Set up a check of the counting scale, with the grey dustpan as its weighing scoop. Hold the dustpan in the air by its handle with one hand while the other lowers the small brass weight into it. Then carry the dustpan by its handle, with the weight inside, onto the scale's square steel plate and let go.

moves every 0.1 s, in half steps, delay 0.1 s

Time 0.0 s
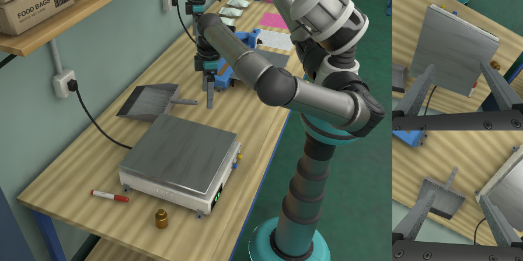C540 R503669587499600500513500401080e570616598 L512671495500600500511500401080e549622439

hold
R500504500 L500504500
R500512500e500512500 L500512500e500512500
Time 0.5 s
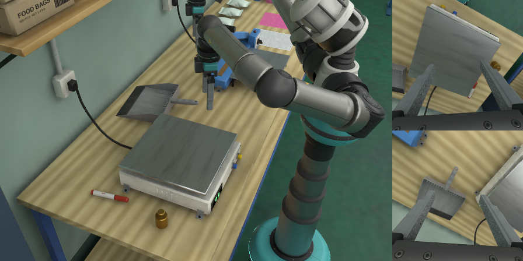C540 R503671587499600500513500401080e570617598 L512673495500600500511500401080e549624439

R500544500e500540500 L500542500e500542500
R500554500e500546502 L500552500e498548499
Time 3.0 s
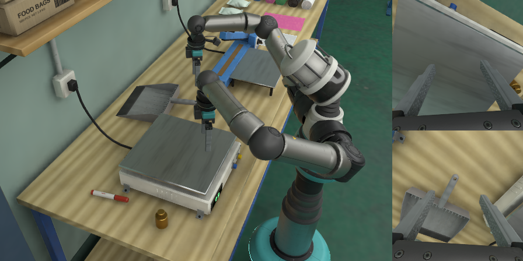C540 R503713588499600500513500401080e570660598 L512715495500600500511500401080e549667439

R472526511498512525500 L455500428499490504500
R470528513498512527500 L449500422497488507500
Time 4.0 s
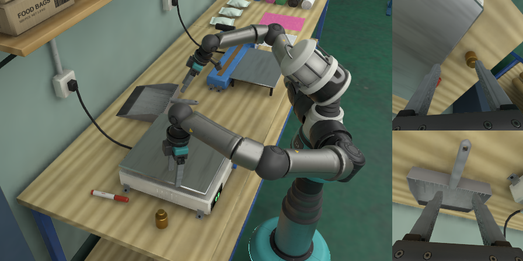C540 R488727593452587506489500401052e581675611 L485718454489599496534500406060e551673427

R479528509504512528500 L462558443497488507500
R481530508506512527500 L472564459497490505500
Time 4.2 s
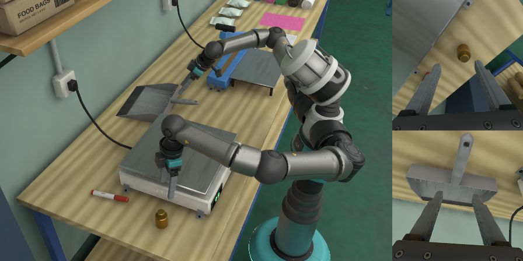C540 R486730594443581510483500401052e584680613 L480723446487599495539500408060e550676426

R485530508506512525500 L484560477497492505500
R487526507505512523500 L493546489497494505500e501514487
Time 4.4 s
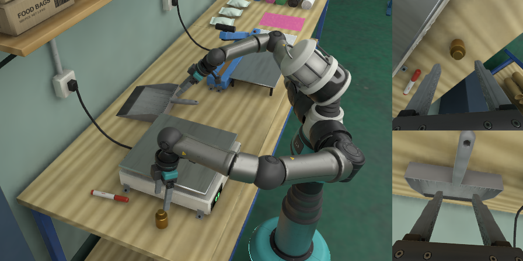C540 R484733595435575514479500402052e584685615 L476730441486599494543500409060e549680425

R493514504 L499526496
R499506502501502504500
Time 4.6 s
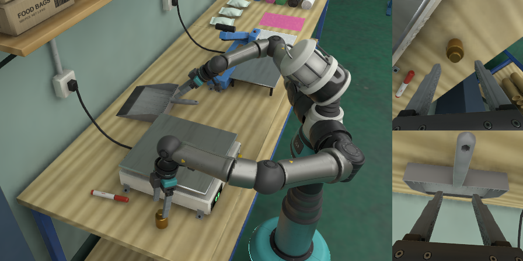C540 R483736595430569518474500403052e585690616 L476736440485598492545500411060e549682423

hold
hold
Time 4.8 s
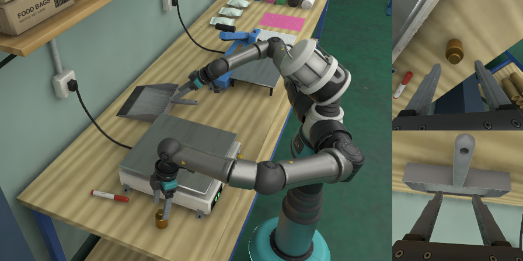C540 R483737596429567519474500404052e585692616 L476737440484598492545500411060e549682423

R495518503505500511500e507512503 L499522502
R492536502507500523500 L499544502
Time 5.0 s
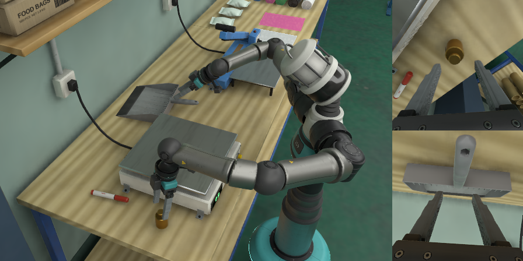C540 R483737596428567519474500404052e585692616 L476737440484598492545500411060e549682423

R490546500506500527500 L499556502
R488546503509500529500 L496558501
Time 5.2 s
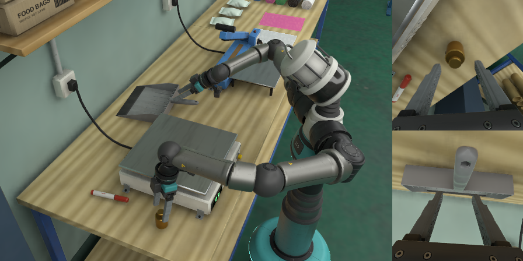C540 R482741596423560521473500404052e586694616 L476741440484598492545500411060e549685423

R486546503507500523500 L499554502
R482540502 L499542502
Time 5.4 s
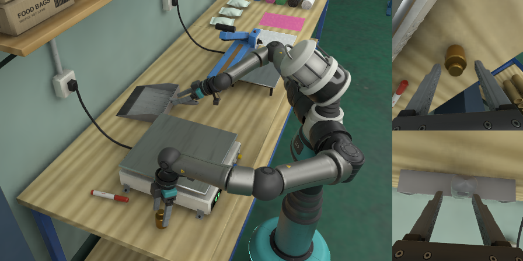C540 R481746596417551523473500404052e586698616 L475748440484598492545500411060e548688422

R486524503 L498524500
R492510502 L500510500
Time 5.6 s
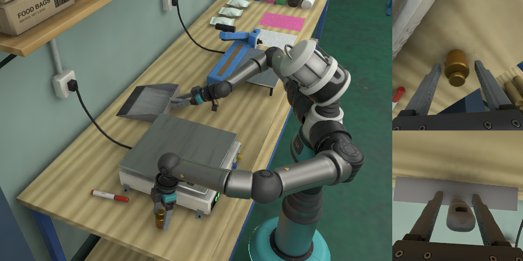C540 R479750597415547524473500404052e586705616 L475752441484598492545500411060e548690422

R499502502
R500502502500500500460 L500500500500500500460
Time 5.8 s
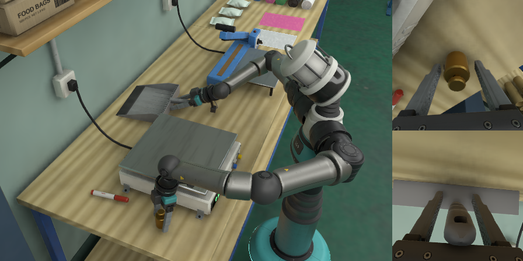C540 R478751597415547524473500404052e585707616 L475754441484598492545500411060e548691422

R500502502500500500460 L500500500500500500460
R500500500500500500460 L500498500500500500460
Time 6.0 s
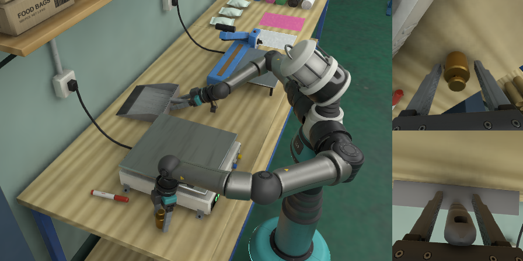C540 R478751597415547524473500404049e585707616 L475754441484598492545500411054e548691422

R498500500500500502460 L500498500500500500460
L500500500500500500461
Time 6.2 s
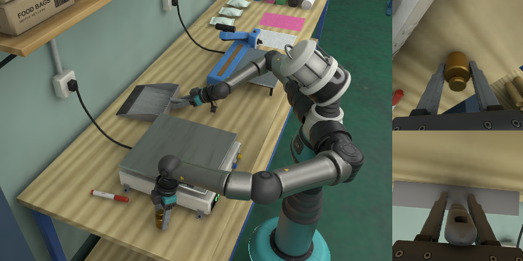C540 R478751597415548524473500404031e585707616 L475754441484598492545500411039e548691422

hold
hold
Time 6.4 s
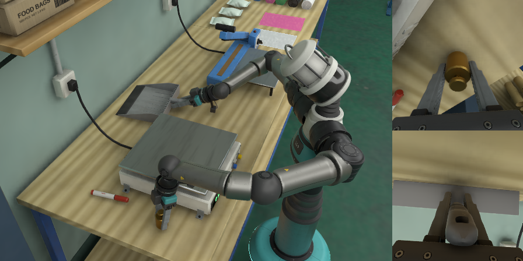C540 R478751597415547524473500404022e585707616 L475754441484598492545500411039e548691422

hold
R500480500
R500456500
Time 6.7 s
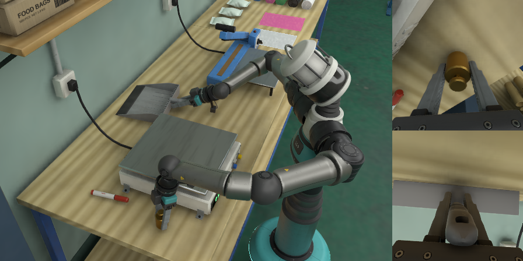C540 R478751597415547524473500404022e585707616 L475754441484598492545500411039e548691422

R496424499
R500410498501498504500
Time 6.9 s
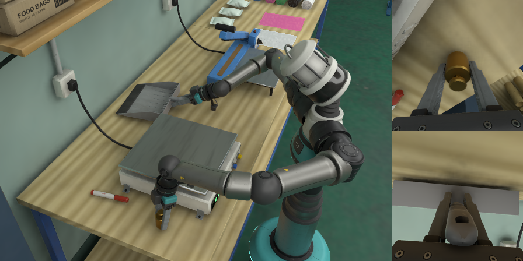C540 R478747597415548523473500404022e586703616 L475754441484598492545500411039e548691422

R502402489501492504500
R503404477500484502500
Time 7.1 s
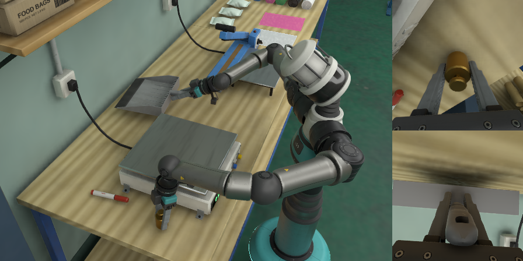C540 R478738597415548523474500403022e586696616 L475754441484598492545500411039e548691422

R507410457500476502500
R511416442501470504500
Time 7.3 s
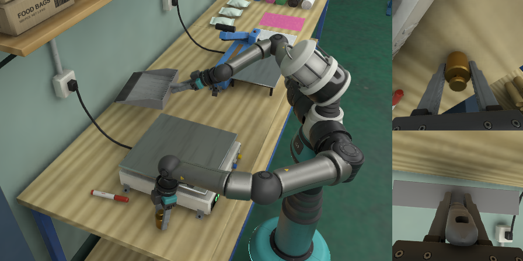C540 R479728594414548518480500402022e588685615 L475754441484598492545500411039e548691422

R518430428501466504500
R520444419500466502500 L500494500e499490502
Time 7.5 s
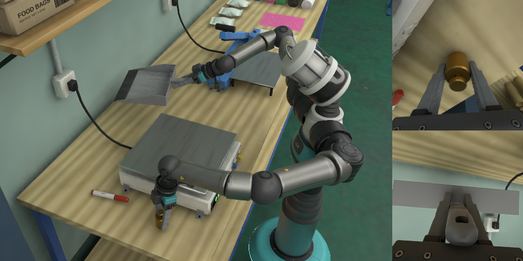C540 R480719588412548508491500400022e591676613 L475754441484598492545500411039e548691422

R523458413500466502500 L500474500e499480504
R524470408500466502500 L498446499
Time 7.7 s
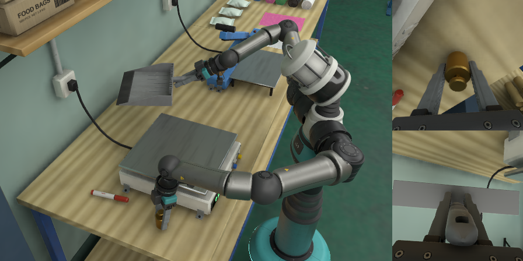C540 R482713579412548496505500400022e594668611 L475754441485598492545500411039e548690422

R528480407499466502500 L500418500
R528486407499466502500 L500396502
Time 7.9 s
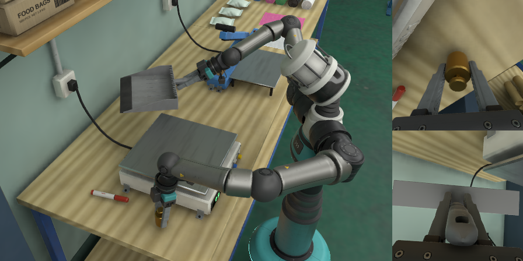C540 R485710569414548484518500402022e595664608 L475749441485598492545500411039e548688423

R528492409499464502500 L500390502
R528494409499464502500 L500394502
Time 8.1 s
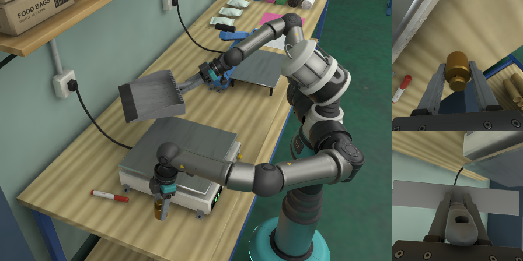C540 R488708558416548473531500405022e595660607 L475738441484598492545500411039e549683424

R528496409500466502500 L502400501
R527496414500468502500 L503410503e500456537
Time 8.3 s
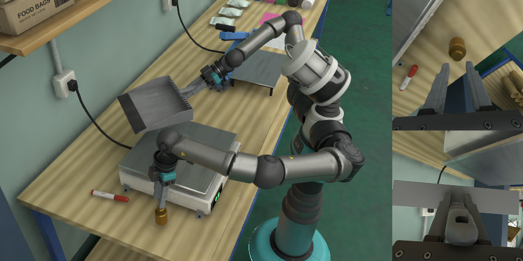C540 R491708548421547461544500410022e593657604 L475726441484598492545500411024e549678426

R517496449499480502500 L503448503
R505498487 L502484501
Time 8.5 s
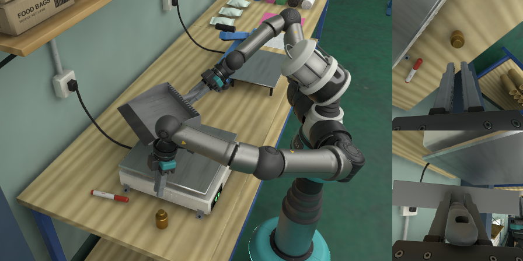C540 R494708538426548452555501416022e591654601 L475716441484598492545500411006e549674430

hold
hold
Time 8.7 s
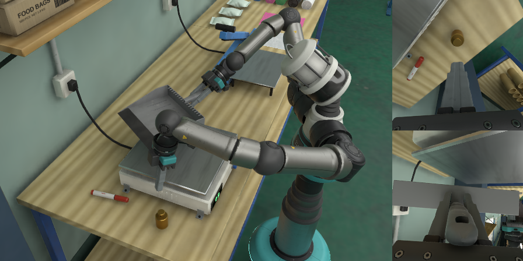C540 R495708536428547450557500418022e590654601 L476714442484598492545500411000e549672431

R502498500 L502530500500500500540
L504562499500500500540
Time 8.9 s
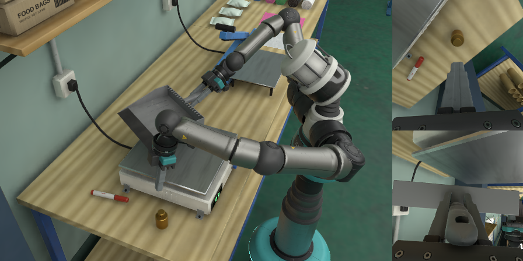C540 R495708536427547450557500418022e590654601 L476714442484598492545500411000e549672431

L503580497500500500540
L504580499500500500540
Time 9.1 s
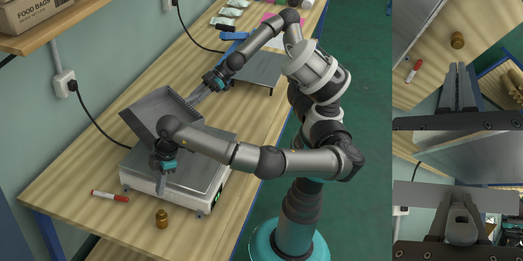C540 R495708536427547450557500418022e591654602 L476720442484598492545500411006e549675428

L504568499500500500540
L502550500500498500535
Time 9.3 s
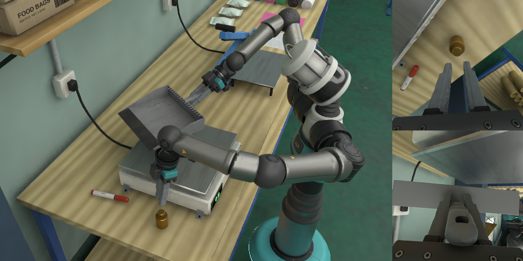C540 R495708536427547450557500418022e591654602 L476729441484598492545500411024e549679424

L502528500
hold
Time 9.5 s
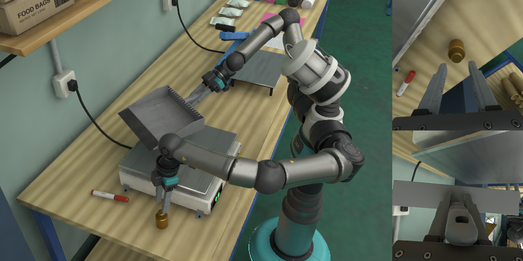C540 R495708536427547450557500418022e591654602 L476735441484598492545500411042e549682423

hold
hold
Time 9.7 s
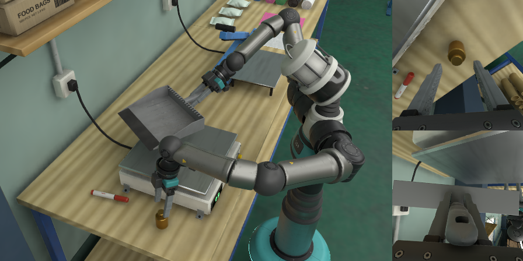C540 R495708536427547450557500418022e591654602 L477736441484598492546500411059e549682422

L498526499e501506498
L495554497e499518496
